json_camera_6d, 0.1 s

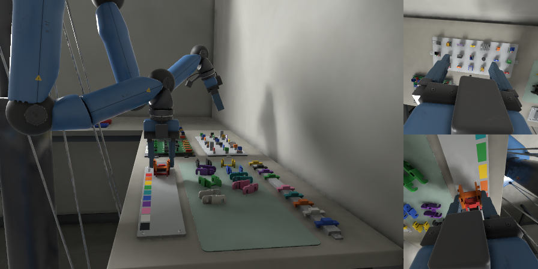R -113 80 866, -2 98 17, -99 1 -15, 46. L 73 -129 1308, 36 87 33, 7 33 -94, 94. Base. Camera 278, 2 -98 -17
{"right": {"position": [-0.113, 0.080, 0.866], "rotation": [0.147, 0.174, -0.974, -0.989, 0.009, -0.148], "gripper": 0.046}, "left": {"position": [0.073, -0.129, 1.308], "rotation": [0.930, -0.362, -0.062, 0.066, 0.332, -0.941], "gripper": 0.094}, "base": [0.000, 0.000, 0.000]}

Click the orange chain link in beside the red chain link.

{"right": {"position": [-0.114, 0.085, 0.868], "rotation": [0.147, 0.174, -0.974, -0.989, 0.009, -0.148], "gripper": 0.036}, "left": {"position": [0.073, -0.129, 1.308], "rotation": [0.930, -0.362, -0.062, 0.066, 0.332, -0.941], "gripper": 0.094}, "base": [0.000, 0.000, 0.000]}
